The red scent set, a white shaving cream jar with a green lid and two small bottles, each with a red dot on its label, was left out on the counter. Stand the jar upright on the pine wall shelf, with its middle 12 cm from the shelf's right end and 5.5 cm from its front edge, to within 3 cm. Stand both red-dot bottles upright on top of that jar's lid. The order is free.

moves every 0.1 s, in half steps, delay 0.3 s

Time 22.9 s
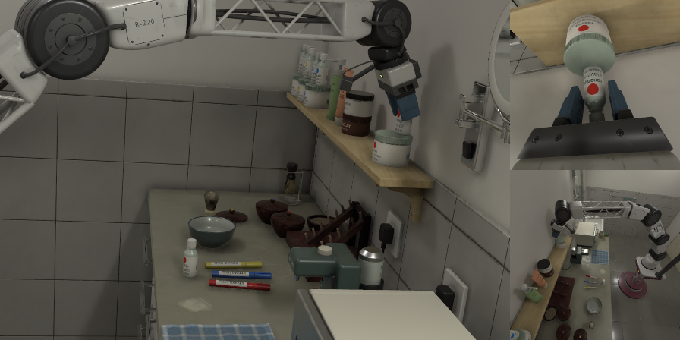C515 R585565624542591507484500599056e425531550

hold
R486498498
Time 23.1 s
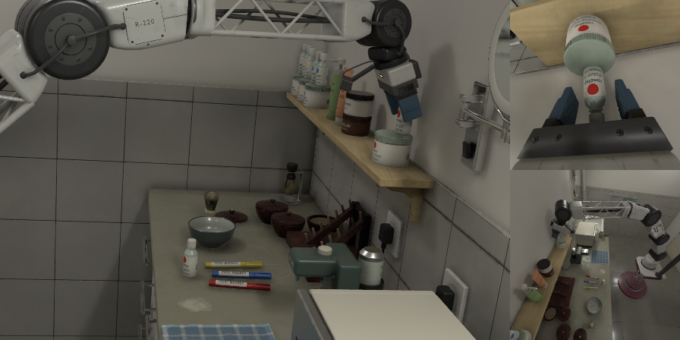C515 R585565624542591507484500599060e425531550

R470494495
R451486491
R435486491
R417480488
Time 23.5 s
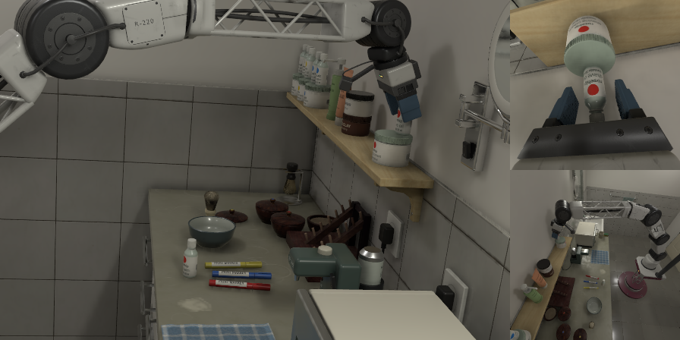C515 R583564624542591507484500599060e422528549

R405480486
R397486486
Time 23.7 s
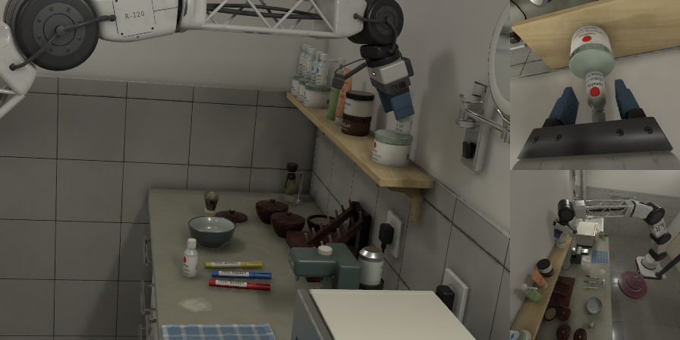C515 R577563623542591507484499599060e416524547

R392498491
R392518500
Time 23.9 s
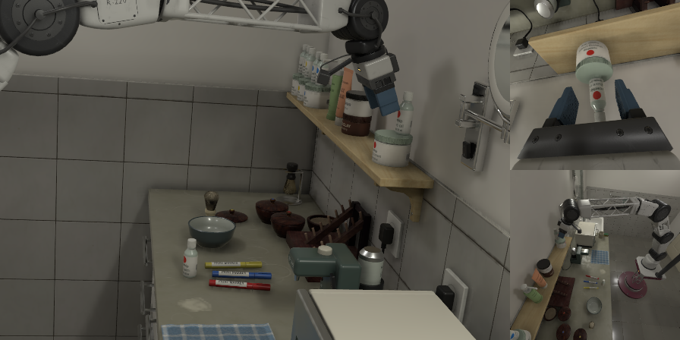C515 R571562622542591507484500599060e411520545

R399536509
R406550516
